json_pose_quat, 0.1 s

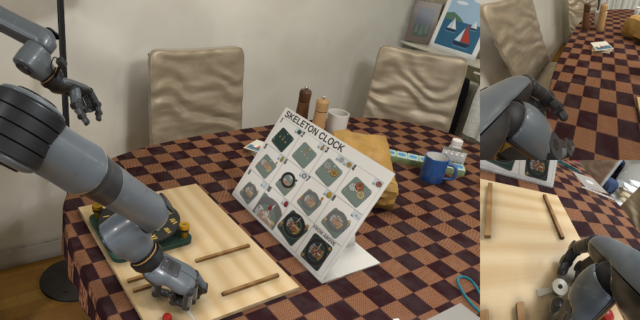R 430 -436 9, 12 17 -98, 72 -69 -3, 18, tips 17 23 107, 26 70 109, 6 44 75, -13 40 67. L 496 167 175, 18 -51 -84, -87 -48 10, 13, tips 16 -26 123, 25 -67 125, 6 -43 74, -13 -40 67. Base. Camera -12 -1092 736, 59 68 -44, 79 -61 11
{"right": {"position": [0.430, -0.436, 0.009], "rotation": [0.056, -0.916, -0.388, -0.089], "gripper": 0.018, "thumb": [0.017, 0.023, 0.107], "index": [0.026, 0.070, 0.109], "middle": [0.006, 0.044, 0.075], "ring": [-0.013, 0.040, 0.067]}, "left": {"position": [0.496, 0.167, 0.175], "rotation": [0.182, 0.834, -0.475, 0.214], "gripper": 0.013, "thumb": [0.016, -0.026, 0.123], "index": [0.025, -0.067, 0.125], "middle": [0.006, -0.043, 0.074], "ring": [-0.013, -0.040, 0.067]}, "base": [0.000, 0.000, 0.000]}

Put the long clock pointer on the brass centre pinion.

{"right": {"gripper": 0.011, "thumb": [0.017, 0.028, 0.107], "index": [0.026, 0.066, 0.109], "ring": [-0.013, 0.040, 0.066]}, "left": {"gripper": 0.014, "middle": [0.006, -0.043, 0.075]}}
